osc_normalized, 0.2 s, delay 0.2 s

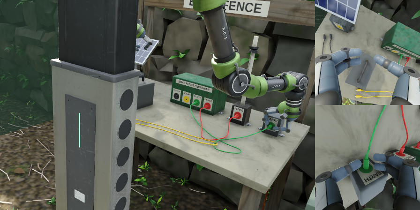R 551 -423 51, 10 52 -85, -6 85 52, 25, tips 0 -21 129, 12 20 131, -12 21 131. L 502 257 285, 59 2 -81, 20 -97 12, 25, tips 0 22 129, 12 -21 131, -12 -21 131. Base. Camera -755 -597 552, 81 47 -35, 53 -84 9

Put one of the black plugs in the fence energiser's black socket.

[-0.125, 0.013, 0.110, 0.007, -0.059, -0.097, 0.60, 0.000, 0.000, 0.000, 0.000, 0.000, 0.000, 0.000, 0.000, 0.000, -0.012, 0.004, 0.051, 0.173, -0.073, -0.149, 0.60, 0.000, 0.000, 0.000, 0.000, 0.000, 0.000, 0.000, 0.000, 0.000, 0.000, 0.000, 0.000]
